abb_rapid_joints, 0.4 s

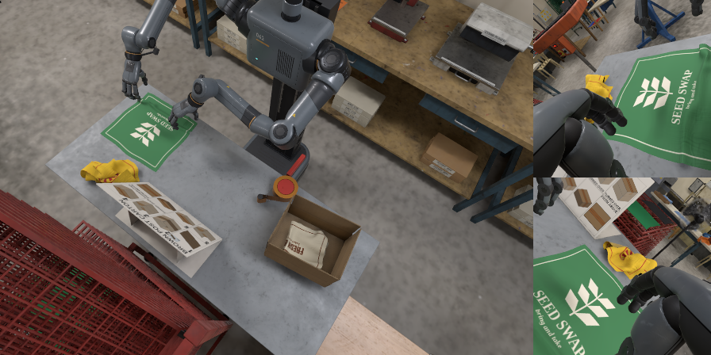R joints -46 87 23 115 94 -34 -15, 429 -486 166, 0 2 -100, 95 32 0, 70, tips 17 3 123, 27 90 125, 6 90 125, -16 90 121. L joints 64 12 -82 100 30 -71 68, 426 -229 165, -1 1 -100, -77 64 1, 70, tips 17 -4 123, 28 -90 125, 6 -90 125, -16 -90 121. Torso joints 737. Base. Camera 907 447 1299, -37 -19 -91, -58 81 7
T_ROB_R: MoveAbsJ [-46.1,86.6,23.0,114.5,94.0,-33.9,-14.8], vmax, fine, tool0;
T_ROB_R: g_MoveTo 70.0;
T_ROB_R: Set_thumb [16.8,3.2,123.4];
T_ROB_R: Set_index [27.5,89.6,124.8];
T_ROB_R: Set_middle [5.6,89.8,124.7];
T_ROB_R: Set_ring [-16.5,90.2,121.4];
T_ROB_L: MoveAbsJ [64.4,11.5,-82.4,100.3,29.6,-70.8,67.8], vmax, fine, tool0;
T_ROB_L: g_MoveTo 69.7;
T_ROB_L: Set_thumb [16.9,-3.8,123.3];
T_ROB_L: Set_index [27.5,-90.3,124.7];
T_ROB_L: Set_middle [5.6,-89.7,124.7];
T_ROB_L: Set_ring [-16.5,-90.1,121.4];
Set_torso [737.0];
Set_base [0.0,0.0,0.0];

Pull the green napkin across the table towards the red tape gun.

T_ROB_R: MoveAbsJ [-36.7,84.0,8.3,104.6,97.7,-29.4,-23.9], vmax, fine, tool0;
T_ROB_R: g_MoveTo 69.9;
T_ROB_R: Set_thumb [17.0,3.0,123.6];
T_ROB_R: Set_index [27.5,89.4,124.8];
T_ROB_R: Set_middle [5.6,89.9,124.6];
T_ROB_R: Set_ring [-16.9,90.3,121.4];
T_ROB_L: MoveAbsJ [61.8,-1.5,-88.8,84.0,22.9,-69.8,78.5], vmax, fine, tool0;
T_ROB_L: g_MoveTo 69.8;
T_ROB_L: Set_thumb [17.0,-3.8,123.3];
T_ROB_L: Set_index [27.8,-91.1,125.1];
T_ROB_L: Set_middle [5.6,-89.8,124.7];
T_ROB_L: Set_ring [-16.9,-90.2,121.4];
Set_base [-0.2,0.0,0.0];
